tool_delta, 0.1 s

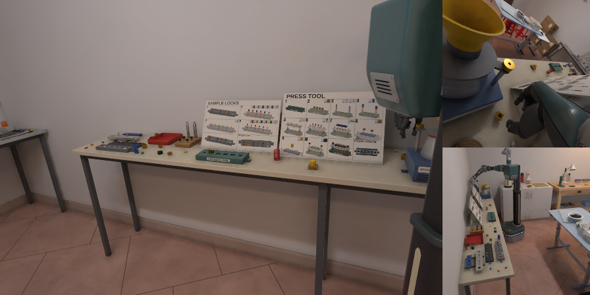R 728 345 1042, 5 100 4, -97 5 -25, 22, tips 15 21 124, 15 72 126, 6 44 74, -10 40 66, -21 39 59. Base. Camera 457, -2 31 95, 100 8 0

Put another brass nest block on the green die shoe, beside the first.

R500503536500500500499t500500500i500500500m500500500r500500499l500500500 B500500500
